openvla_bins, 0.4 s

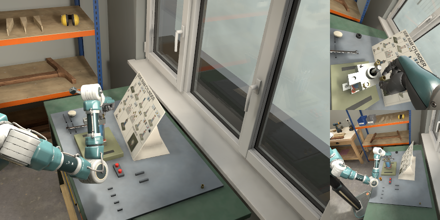R -293 24 1573, -4 80 59, 32 -55 77, 7, tips 15 32 124, 17 63 125, 7 45 70, -10 41 62, -22 41 56. Base. Camera 1920, 6 -83 -56

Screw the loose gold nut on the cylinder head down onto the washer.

128 128 128 128 128 128 0 125 136 128 131 121 128 128 128 128 128 128 128 128 128 128 128 128 128
